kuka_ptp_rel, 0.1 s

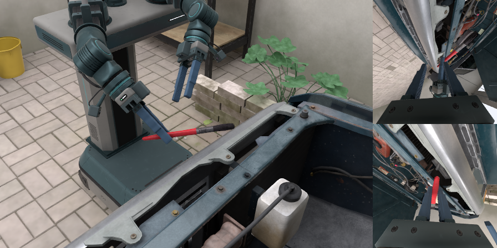R joints 30 46 46 41 -58 -94, 653 -362 983, 73 22 -64, -59 67 -44, 13. L joints -29 42 53 40 -44 -95, 582 -245 1008, 41 -74 -54, 79 0 61, 44. Torso joints 648. Camera 1111 -755 1497, -56 55 -62, 70 71 0

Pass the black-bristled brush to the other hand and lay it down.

R: PTP_REL {A1 0.27, A2 -1.6, A3 -1.6, A4 0.86, A5 -1.26, A6 -4.44}
R: GRIP(0.0)
L: PTP_REL {A1 0.13, A2 3.2, A3 3.2, A4 1.09, A5 -0.23, A6 -3.13}
